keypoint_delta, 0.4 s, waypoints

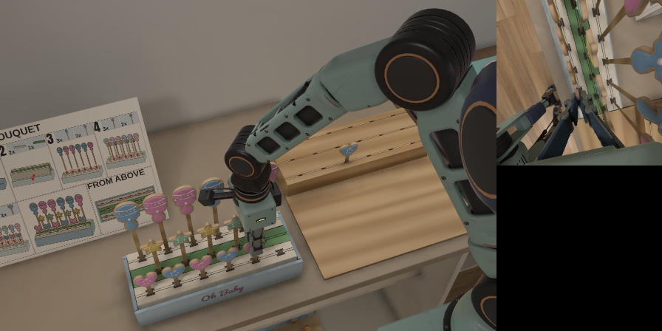R -21 959 612, 0 100 1, -31 -1 95, 7. Base. Camera 1095, -3 76 65, 100 3 0

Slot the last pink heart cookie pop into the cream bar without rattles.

R500500500505500486495499514 B500500500
